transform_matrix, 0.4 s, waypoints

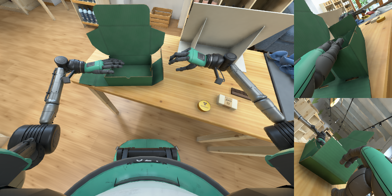R 543 -145 81, 23 72 -65, 2 67 74, 57, tips 15 11 124, 23 82 125, 6 83 125, -10 40 66, -22 39 60. L 526 198 7, -2 -56 -83, -25 81 -53, 30, tips 57 -104 74, 27 -143 97, 4 -153 102, -18 -144 98, -40 -123 85. Base. Head 0 50. Camera 169 -2 458, 45 0 -89, 0 -100 0
right matrix: -0.973 0.019 0.228 0.543 0.182 0.667 0.722 -0.145 -0.139 0.745 -0.653 0.081; gripper: 0.057; thumb: 0.015 0.011 0.124; index: 0.023 0.082 0.125; middle: 0.006 0.083 0.125; ring: -0.010 0.040 0.066; little: -0.022 0.039 0.060
left matrix: -0.967 -0.252 -0.024 0.526 -0.197 0.807 -0.557 0.198 0.160 -0.534 -0.830 0.007; gripper: 0.030; thumb: 0.057 -0.104 0.074; index: 0.027 -0.143 0.097; middle: 0.004 -0.153 0.102; ring: -0.018 -0.144 0.098; little: -0.040 -0.123 0.085
base: 0.000 0.000 0.000
head: -0.002 0.873

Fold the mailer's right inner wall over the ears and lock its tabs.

right matrix: -0.974 0.027 0.227 0.544 0.190 0.644 0.741 -0.100 -0.126 0.765 -0.632 0.075; index: 0.023 0.083 0.125; ring: -0.009 0.040 0.066; little: -0.021 0.039 0.060
left matrix: -0.958 -0.279 -0.063 0.524 -0.200 0.810 -0.552 0.198 0.205 -0.516 -0.832 -0.012; gripper: 0.032; thumb: 0.056 -0.101 0.078; index: 0.027 -0.144 0.097; little: -0.042 -0.118 0.089
head: 0.001 0.873
